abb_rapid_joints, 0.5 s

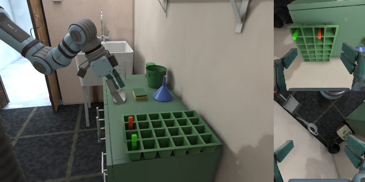R joints 70 0 45 0 -115 0, 552 -213 251, 0 0 -100, 0 100 0, 120. L joints 36 23 90 6 -106 34, 503 403 192, 32 28 -90, -66 75 0, 106. Torso joints 413. Camera 854 -14 472, -50 75 -44, 83 56 1
T_ROB_R: MoveAbsJ [69.7,0.0,45.2,0.0,-115.0,0.0], vmax, fine, tool0;
T_ROB_R: g_MoveTo 119.9;
T_ROB_L: MoveAbsJ [36.0,23.1,90.3,6.1,-105.9,33.8], vmax, fine, tool0;
T_ROB_L: g_MoveTo 106.0;
Set_torso [413.3];

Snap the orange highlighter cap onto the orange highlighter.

T_ROB_R: MoveAbsJ [69.6,0.0,45.4,0.0,-115.1,0.0], vmax, fine, tool0;
T_ROB_L: MoveAbsJ [36.4,23.0,90.2,6.0,-106.8,33.6], vmax, fine, tool0;
T_ROB_L: g_MoveTo 120.0;
